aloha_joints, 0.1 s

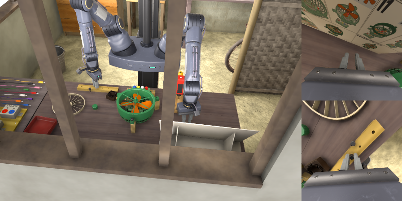R joints -1 41 -28 134 -48 1 73, 290 -285 36, 0 0 -100, -71 -71 1, 13. L joints 0 55 -16 72 -9 51 12, 583 278 92, 0 0 -100, 26 -97 0, 20. Torso joints 581. Base. Camera 1511 174 1085, -73 -7 -68, -10 99 1
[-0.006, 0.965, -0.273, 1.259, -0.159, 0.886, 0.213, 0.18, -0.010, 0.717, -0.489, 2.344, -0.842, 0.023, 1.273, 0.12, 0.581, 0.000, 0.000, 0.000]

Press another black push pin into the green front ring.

[-0.007, 0.962, -0.273, 1.261, -0.160, 0.887, 0.214, 0.18, 0.053, 0.573, -0.381, 2.366, -0.876, 0.165, 1.280, 0.00, 0.580, 0.000, 0.000, 0.000]
